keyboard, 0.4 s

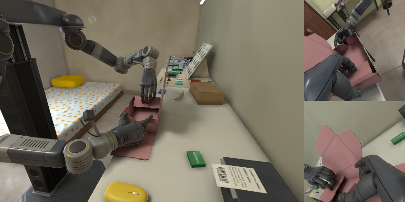R -49 285 504, 15 7 99, 99 -9 -14, 56, tips 27 -1 124, 16 96 125, 6 44 73, -10 40 65, -21 39 59. L -29 286 695, 0 100 0, 8 0 100, 44, tips 15 -17 124, 21 -75 125, 4 -77 125, -12 -77 122, -28 -78 109. Base. Camera 1149, 0 39 92, 100 -1 0

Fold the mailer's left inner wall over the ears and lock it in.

R> x2 L> d1 f23 w10 i2 e1 x7 thumb 0 -4 0 index 0 1 0 middle 0 -2 0 ring 0 6 0 little 0 6 0
